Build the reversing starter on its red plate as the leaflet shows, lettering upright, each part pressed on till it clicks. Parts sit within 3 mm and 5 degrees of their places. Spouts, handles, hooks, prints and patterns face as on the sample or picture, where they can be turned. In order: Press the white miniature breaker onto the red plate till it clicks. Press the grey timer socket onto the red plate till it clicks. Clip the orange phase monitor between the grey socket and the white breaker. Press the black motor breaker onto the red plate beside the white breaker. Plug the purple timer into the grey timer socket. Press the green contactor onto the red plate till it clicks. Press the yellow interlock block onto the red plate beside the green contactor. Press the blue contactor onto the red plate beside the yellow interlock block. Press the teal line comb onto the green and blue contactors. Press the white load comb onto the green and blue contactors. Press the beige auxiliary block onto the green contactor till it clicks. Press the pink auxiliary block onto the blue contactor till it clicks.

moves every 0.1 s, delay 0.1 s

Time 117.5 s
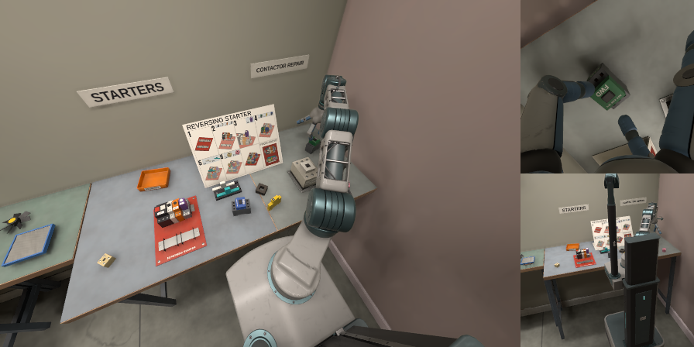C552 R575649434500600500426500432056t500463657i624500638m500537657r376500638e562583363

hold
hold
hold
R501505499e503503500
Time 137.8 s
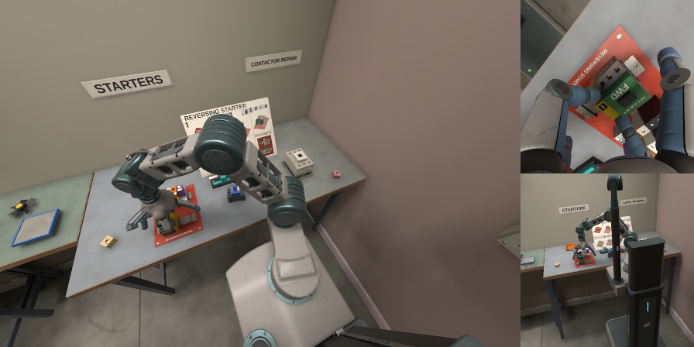C552 R416658319499600502461497592037t500474655i598500656m500529657r403500656e482562315

R502488501500499500500t500491502i518500489m500507501r483500490
R512486506500495501500t500490502i517500489m500508501r482500489
R522487512499491501500i513500490r485500489
R526490515499487502500i510500492r490500492
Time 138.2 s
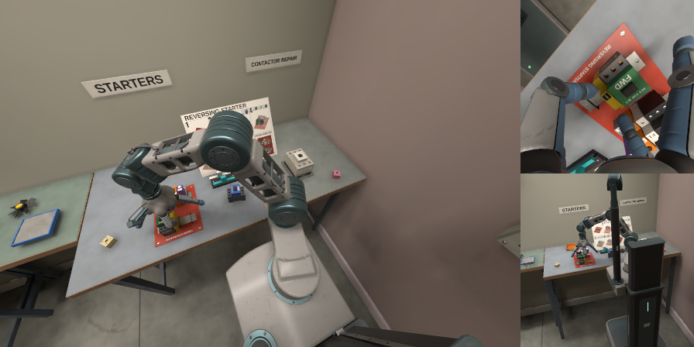C552 R418654320498600502458497591049t500466657i613500647m500534657r387500647e486560315

R526495515498484502500r494500494
R526497514498481502500i504500497
R526498515498481502500r498500498
R526498515497481502500i501500499
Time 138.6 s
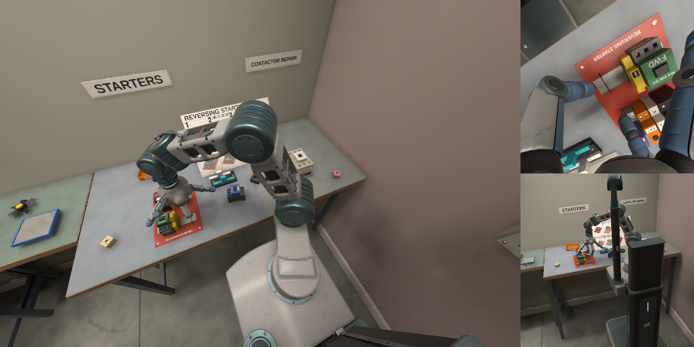C552 R430651327494600499436497577055t500463658i623500639m500537658r377500639e498556318

R526498515497482501500
R526498516497482501500
R526498515497481501500
R526499515497481501500
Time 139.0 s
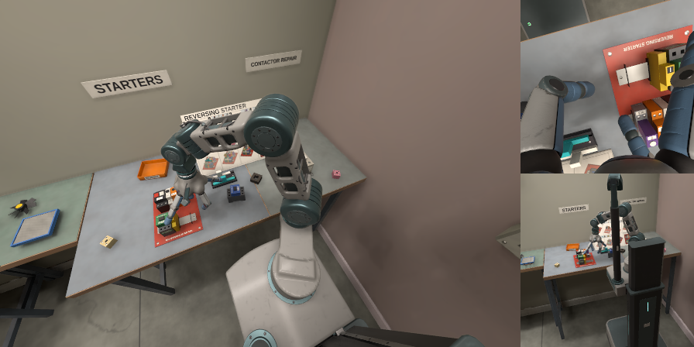C552 R441650334493600493417498556055t500463658i624500638m500537658r376500638e508555321

R525499515497482501500
R525498515497482500500e517503506
R526498515497481500500
R526498515497481500500
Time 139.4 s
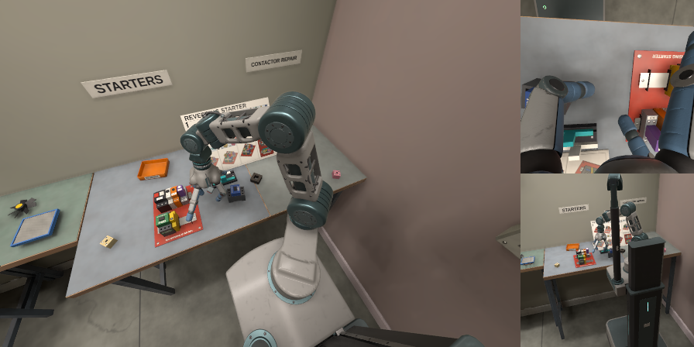C552 R452649340495599487405499531055t500463658i624500638m500537658r376500638e515555324

R525498515497482500500
R525498515497482500500
R526498515497481499500
R525499515497482499500
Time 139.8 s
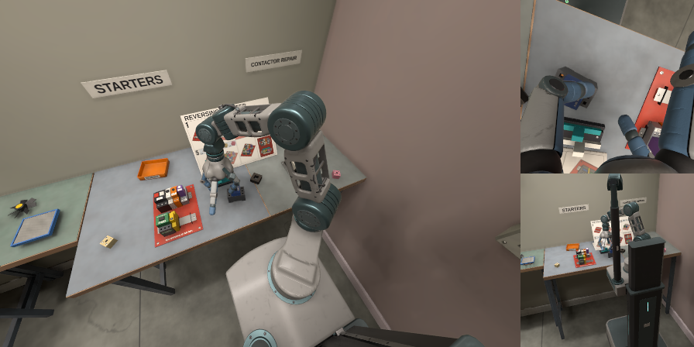C552 R463648346499598482400499504055t500463658i624500638m500537658r376500638e520555326

R524500514497483499500
R521502511498488499500
R514503508499494499500
R507502504
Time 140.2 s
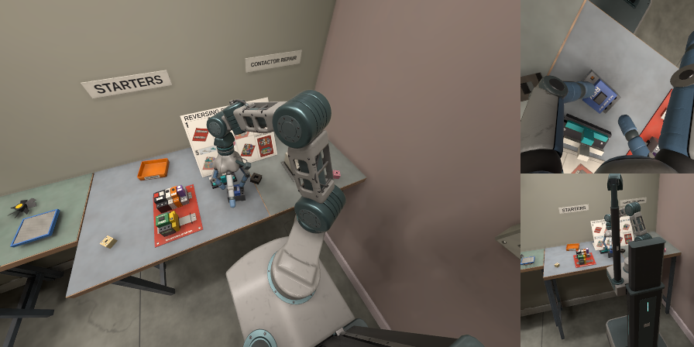C552 R472649351503598478401500483055t500463658i624500638m500537658r376500638e523556328

hold
R500500500500500500500
hold
hold
R500505500
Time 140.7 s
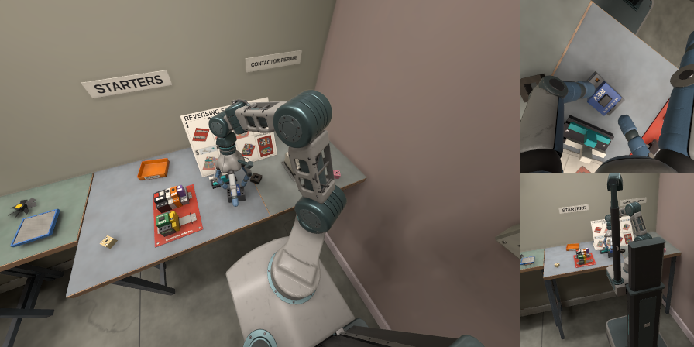C552 R474649352504597478402500482055t500463658i624500638m500537658r376500638e524556329

R500510500
R500515500
R500516500t500506500m500494500
R500515499t500512500m500488500
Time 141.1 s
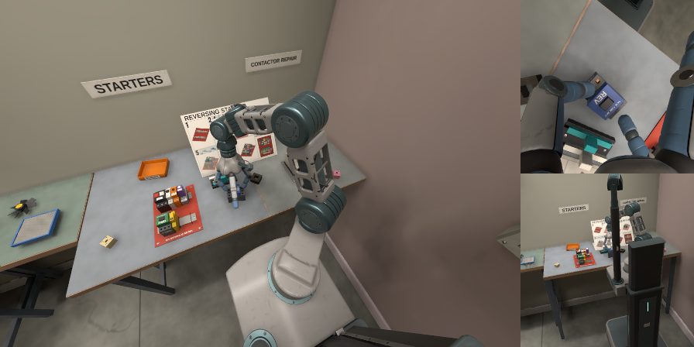C552 R474654353504597478402500482055t500463658i624500638m500537658r376500638e523557330

R500512500t500512500m500488500
R500507500t500503499m500495499
R500502500t500510495i498500502m500483492r502500502
Rt500520489i495500505m500469482r505500504
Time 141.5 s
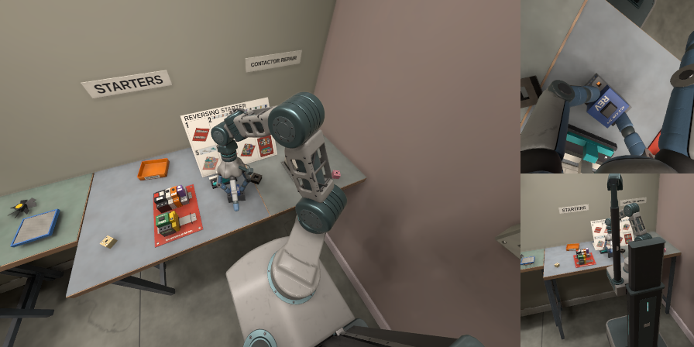C552 R474658352504597478402500482037t500472658i624500638m500528658r376500638e521558331

Rt500527485i493500506m500461475r507500506
R500498500i493500506r507500506
R500493500i493500505m500461475r507500505
R498488499500501500500i493500505r507500505
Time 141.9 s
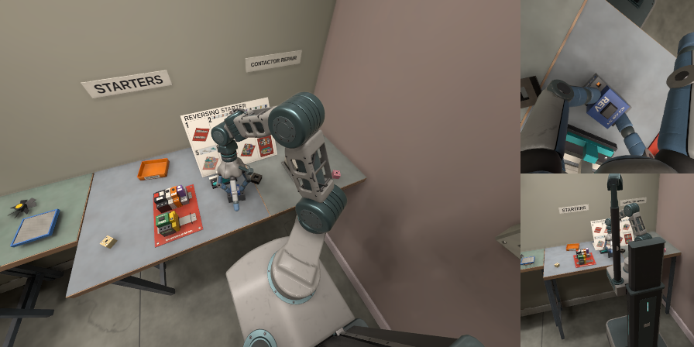C552 R474658352504597478402500482033t500474656i618500644m500527657r382500644e521558331

R490484494500505500500i493500505r507500505
R482483489500510500500i493500505r507500505
R477485487500514500500i493500505r507500505
R477488487500517500500
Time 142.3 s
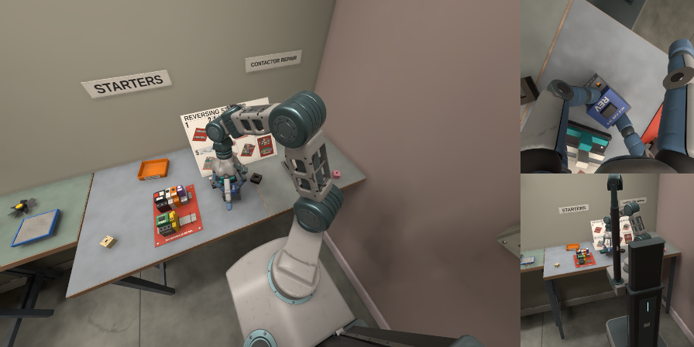C552 R469651349502598478400500492033t500474656i609500650m500527657r392500651e521556329

R478491488500518500500i498500501r501500500
R478492487500518501500i502500498r497500498
R478492487500518501500
R478491487500519500500i498500501r502500501
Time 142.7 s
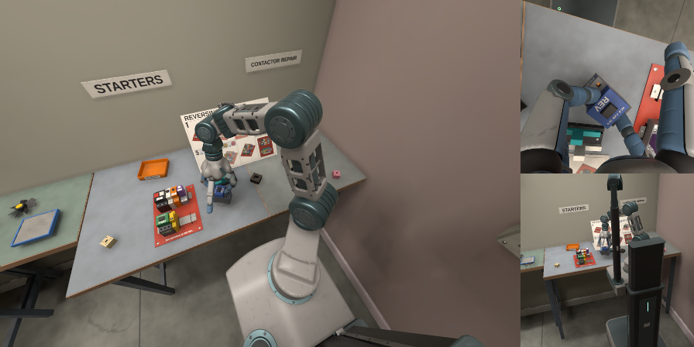C552 R460648344497598478401500515033t500474656i606500652m500527657r394500652e519555327

R478491487499519500500i494500503r502500501
R478491487499518501500
R479491487500518501500i495500502m500461474r502500501
R479491487500518500500i495500502r503500501
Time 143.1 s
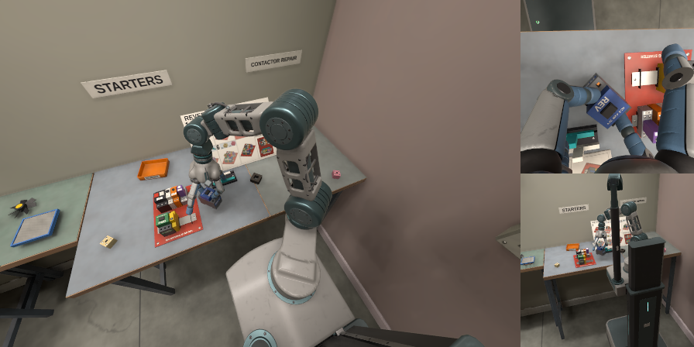C552 R449644338490597480411500545033t500474656i602500654m500527657r395500652e516554325

R478492486500518500500
R477492487500518500500r504500502
R478491487500519501500t500525487r505500502
R478491487500519501500
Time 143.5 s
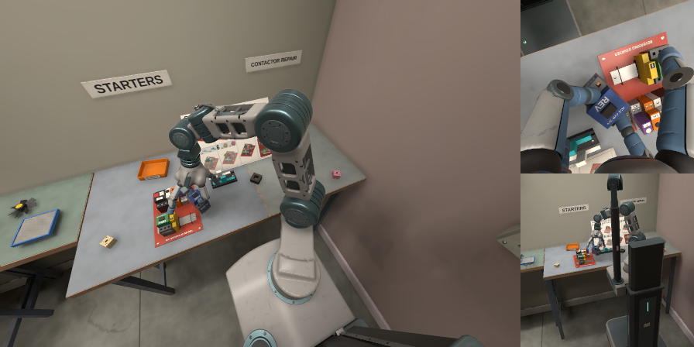C552 R440641333485598484426500567033t500474656i598500655m500527657r399500654e513553323

R478491486500518500500
R478492486500518500500
R478493486500518501500
R478494487500517501500
